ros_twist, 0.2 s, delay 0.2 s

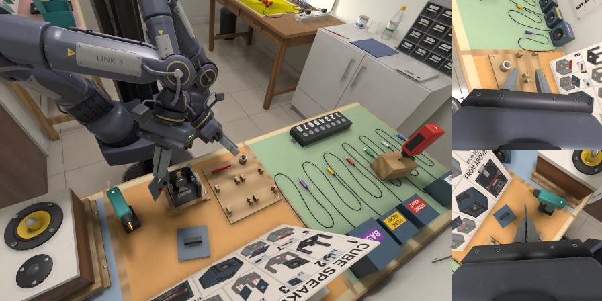R 442 -124 199, 29 -43 -85, -83 -55 0, 2. L 413 123 103, 71 45 -55, 71 -46 53, 36. Base. Camera 750 -189 627, -50 41 -76, 56 82 8

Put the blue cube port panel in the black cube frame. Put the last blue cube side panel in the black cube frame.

right_twist: {linear: {x: 0.020, y: 0.091, z: -0.017}, angular: {x: 0.07, y: 0.02, z: -1.03}}
right_gripper: {position: 0.000}
left_twist: {linear: {x: -0.002, y: 0.071, z: -0.027}, angular: {x: 0.92, y: 0.40, z: -0.30}}
left_gripper: {position: 0.036}
cmd_vel: {linear: {x: 0.000, y: 0.000}, angular: {z: 0.00}}
